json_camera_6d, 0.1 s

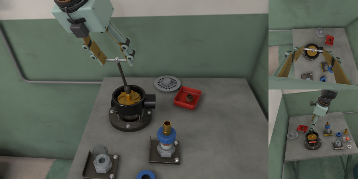R -61 -102 709, 32 47 82, 91 8 -40, 95. Camera 1426, -6 -79 -61
{"arm": {"position": [-0.061, -0.102, 0.709], "rotation": [0.254, -0.877, 0.408, 0.912, 0.077, -0.402], "gripper": 0.095}}

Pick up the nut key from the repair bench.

{"arm": {"position": [-0.053, -0.105, 0.709], "rotation": [0.269, -0.868, 0.418, 0.918, 0.100, -0.383], "gripper": 0.086}}
